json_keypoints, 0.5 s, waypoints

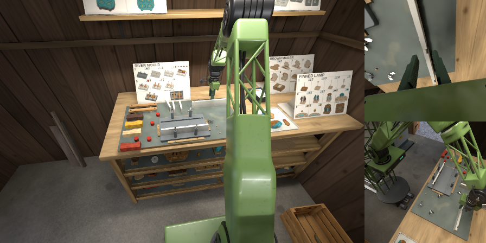R 901 -168 935, 0 0 -100, 100 0 0, 32. Base. Camera 22 182 1534, 73 -11 -67, -15 -99 0
{"arm": {"points": [901.1, -168.2, 1054.7, 875.1, -168.1, 934.8, 926.8, -168.3, 934.7]}, "base": [0.0, 0.0, 0.000]}

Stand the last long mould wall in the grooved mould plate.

{"arm": {"points": [900.9, -167.3, 1003.4, 875.1, -167.5, 883.4, 926.7, -167.8, 883.4]}}
